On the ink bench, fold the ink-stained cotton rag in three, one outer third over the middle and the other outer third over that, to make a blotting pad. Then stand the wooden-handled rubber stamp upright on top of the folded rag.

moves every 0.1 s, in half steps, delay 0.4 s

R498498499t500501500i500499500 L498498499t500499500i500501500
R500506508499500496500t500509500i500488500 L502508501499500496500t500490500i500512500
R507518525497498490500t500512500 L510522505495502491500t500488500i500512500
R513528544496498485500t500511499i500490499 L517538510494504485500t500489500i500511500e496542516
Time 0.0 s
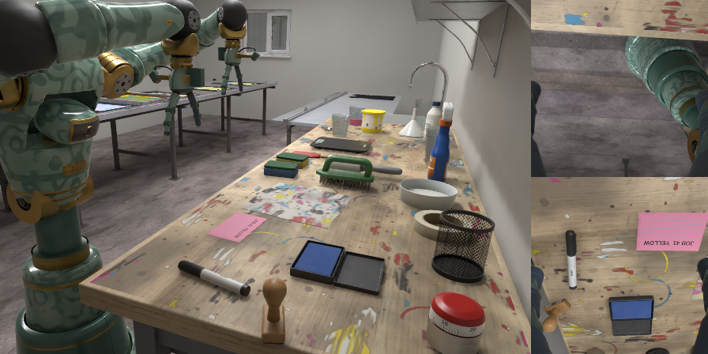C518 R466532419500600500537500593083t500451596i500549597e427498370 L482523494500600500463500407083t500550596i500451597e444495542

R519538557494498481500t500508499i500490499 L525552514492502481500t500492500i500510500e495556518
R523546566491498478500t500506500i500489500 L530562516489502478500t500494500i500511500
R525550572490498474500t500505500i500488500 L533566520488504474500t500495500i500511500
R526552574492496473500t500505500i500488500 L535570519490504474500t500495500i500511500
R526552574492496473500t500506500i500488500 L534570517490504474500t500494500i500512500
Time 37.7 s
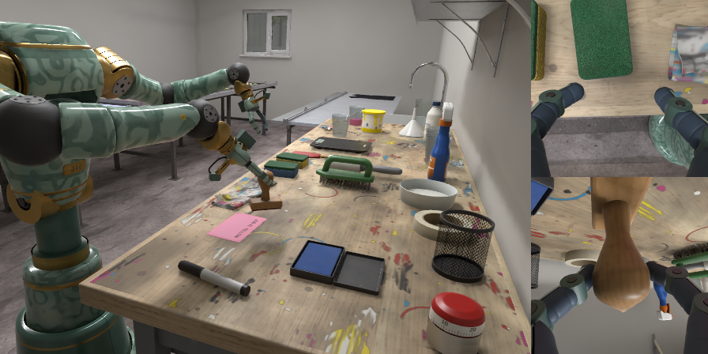C518 R502557430564569534453500588024t500483596i500518596e430524371 L501554531542588479456500410040t500525597i500475597e423535551

R478498596500464500500
R478500596500464500500
R478506596500466500500
R478514590500466500500
R483532572500468500500
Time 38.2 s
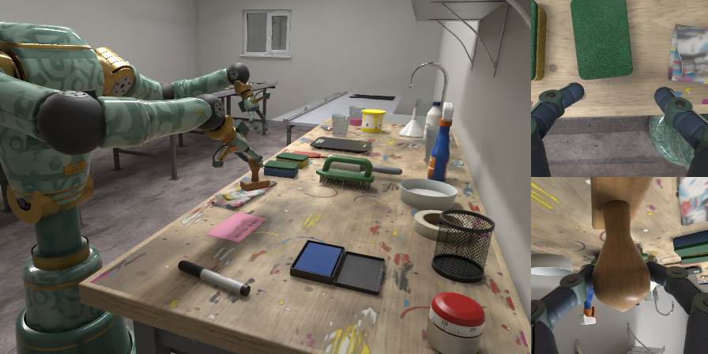C518 R496557457548570553426500567024t500483596i500518596e438524385 L501554531542588479456500410040t500525597i500475597e423535551

R487546550502472499500
R491548528502482499500
R494544514500490500500
R495532506
R496520501
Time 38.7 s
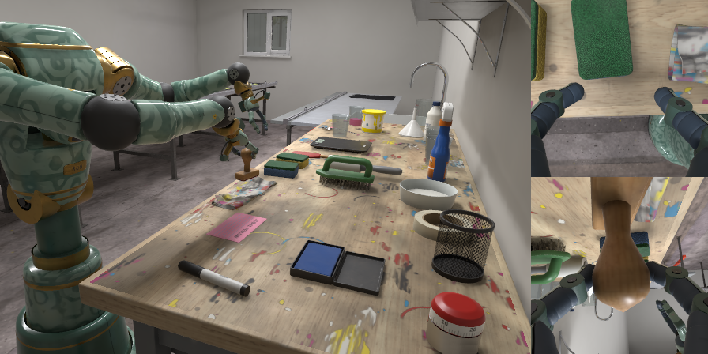C518 R491563481529570566408500540024t500483596i500518596e441531402 L501554531542588479456500410040t500525597i500475597e423535551

R496510499
hold
hold
hold
hold
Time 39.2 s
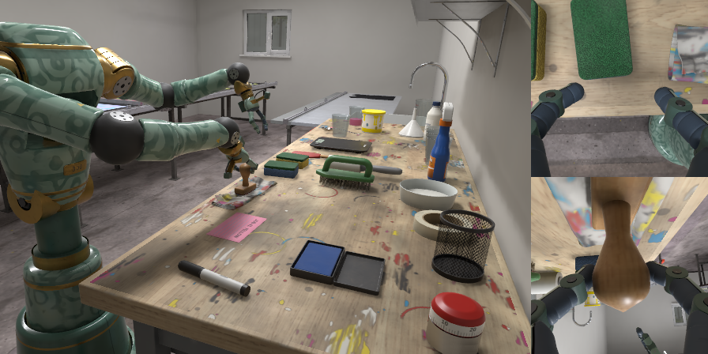C518 R491572484524569568406499534024t500483596i500518596e440536406 L501554531542588479456500410040t500525597i500475597e423535551

Rt500515494i500477490
Rt500505499i500491498
Rt500499500i500501500
Rt500497500i500503500
Rt500496500i500505500
R498498499t500487500i500513500
Ri500511500
Rt500493500i500507500
Rt500498500
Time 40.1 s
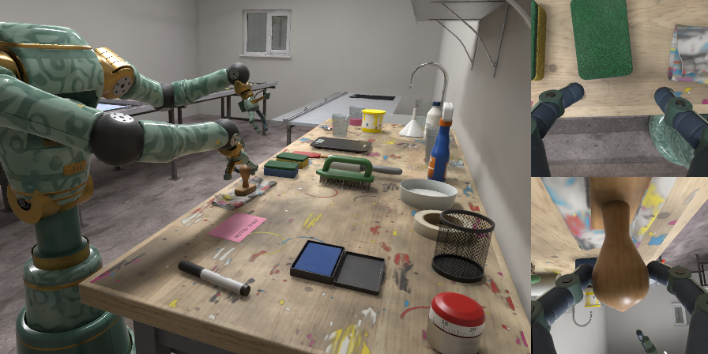C518 R491573484524569568406499534031t500479596i500521596e440536406 L501554531542588479456500410040t500525597i500475597e423535551

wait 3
R495496497
R493488490
R491478482e503482480
R488462472
R486448465
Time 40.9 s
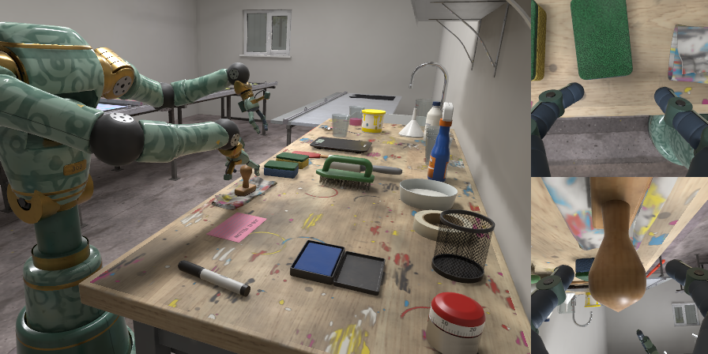C518 R491573484524569568406499534052t500469596i500531597e440536406 L501554531542588479456500410040t500525597i500475597e423535551

R485438463
R484436467
R488444474
R491458484
R493476492
